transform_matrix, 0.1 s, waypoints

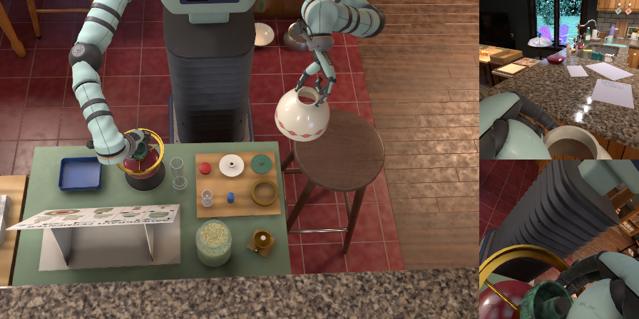R 522 -241 166, 0 0 -100, -84 55 0, 47, tips 13 9 104, 18 69 105, 4 69 105. L 560 224 466, 50 -52 -70, -72 -69 0, 33, tips 11 -7 104, 12 -69 105, 5 -38 52. Base. Camera 1214 -48 1432, -45 8 -89, 8 100 4
right matrix: -0.549 -0.836 -0.001 0.522 -0.836 0.549 0.004 -0.241 -0.003 0.003 -1.000 0.166; gripper: 0.047; thumb: 0.013 0.009 0.104; index: 0.018 0.069 0.105; middle: 0.004 0.069 0.105
left matrix: 0.485 -0.720 0.496 0.560 -0.502 -0.694 -0.516 0.224 0.716 0.001 -0.698 0.466; gripper: 0.033; thumb: 0.011 -0.007 0.104; index: 0.012 -0.069 0.105; middle: 0.005 -0.038 0.052
base: 0.000 0.000 0.000

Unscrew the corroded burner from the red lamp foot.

right matrix: -0.570 -0.822 -0.002 0.521 -0.822 0.570 0.003 -0.241 -0.002 0.004 -1.000 0.166; gripper: 0.033; thumb: 0.014 0.019 0.103; index: 0.018 0.063 0.104; middle: 0.004 0.065 0.104
left matrix: 0.484 -0.722 0.495 0.560 -0.503 -0.692 -0.518 0.223 0.716 0.002 -0.698 0.466; gripper: 0.018; thumb: 0.014 -0.036 0.099; index: 0.015 -0.040 0.098; middle: 0.005 -0.037 0.053
